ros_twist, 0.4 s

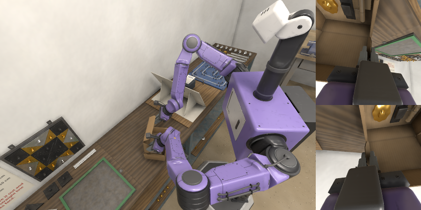R 527 -158 142, 63 -1 -77, 0 100 -1, 12. L 543 40 141, 62 -10 -77, 17 99 1, 12. Base. Camera 386 493 976, 12 -69 -72, -99 -8 -9

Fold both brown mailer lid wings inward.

right_twist: {linear: {x: -0.021, y: 0.020, z: -0.014}, angular: {x: 0.01, y: -0.27, z: -0.16}}
right_gripper: {position: 0.012}
left_twist: {linear: {x: -0.024, y: -0.016, z: -0.015}, angular: {x: -0.05, y: -0.27, z: 0.17}}
left_gripper: {position: 0.012}
cmd_vel: {linear: {x: 0.000, y: 0.000}, angular: {z: 0.000}}
